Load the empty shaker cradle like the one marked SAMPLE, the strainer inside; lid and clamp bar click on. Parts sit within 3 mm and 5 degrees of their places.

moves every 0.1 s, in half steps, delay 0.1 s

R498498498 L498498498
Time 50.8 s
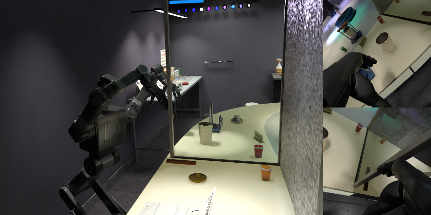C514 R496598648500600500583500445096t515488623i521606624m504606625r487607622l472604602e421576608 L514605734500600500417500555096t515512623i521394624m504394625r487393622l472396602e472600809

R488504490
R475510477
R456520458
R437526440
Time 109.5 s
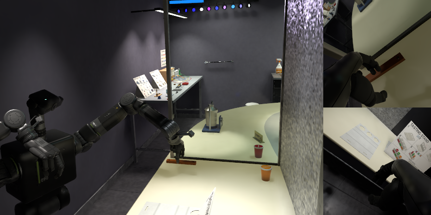C514 R401616482500600500597500474028t515525625i524568626m506568625r490540566l479540559e320598443 L520660603500600500471500404046t515484624i524423625m506422625r490460566l478461559e457589630

hold
hold
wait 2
L496496501
hold
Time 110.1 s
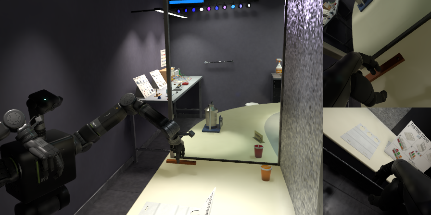C514 R401616482500600500597500474028t515525625i524568626m506568625r490540566l479540559e320598443 L520660602500600500471500404046t515484624i524423625m506422625r490460566l478461559e457589630

L496496501
hold
hold
Lt505498501i500496500
Lt529485499i501484500m500488503r500501505l500500501
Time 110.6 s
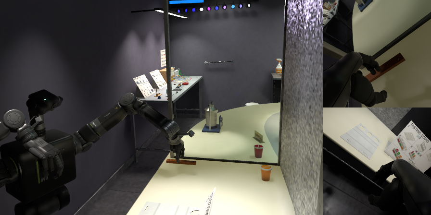C514 R401616482500600500597500474028t515525625i524568626m506568625r490540566l479540559e320598443 L520659602500600500471500404046t515484624i524422625m506422625r490460566l478461559e457589630

Lt549462487i502455489m500461500r499491534l500500516
Lt548443469i502446478m499440488r495449553l493478541
Lt521434456i502456475m498442476r493404530l483435536
Lt494447461m498464478r494412501l479423511
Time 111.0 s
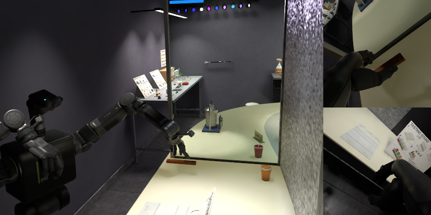C514 R401616482500600500597500474028t515525625i524568626m506568625r490540566l479540559e320598443 L520659602500600500471500404052t570439605i526372611m506372621r487433616l477452592e457589630

Li500491491r498450482l487443487
Lt489489493i500498498m500498498l497478487
Lt496503506i501507507m500517510r501506504l500496497
Lt492512514i502520516m500574515r503554517l503522513
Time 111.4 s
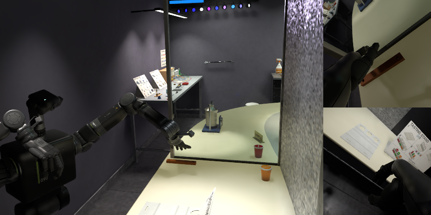C514 R401616482500600500597500474028t515525625i524568626m506568625r490540566l479540559e320598443 L520659602500600499471499404028t559398575i527358599m504352608r483362604l459382590e457589630

Lt484518517i502523517m501604479r506595490l512565507
Lt477519513i501523514m501582445r506586450l518578474
Lt483512506r504545443l513553452
Lr501508467l508515459
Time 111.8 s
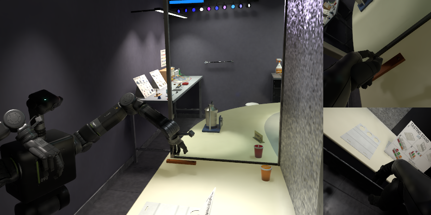C514 R401616482500600500597500474028t515525625i524568626m506568625r490540566l479540559e320598443 L520659602500600499471499404000t539418594i529385619m505460580r490463581l473459584e457589630

Lt497502500i500503501m500500493l502499483
Lt499502500m500499495r500499495l501499495
L494504501504500499500r500498495
L485518505509500496500t500501500
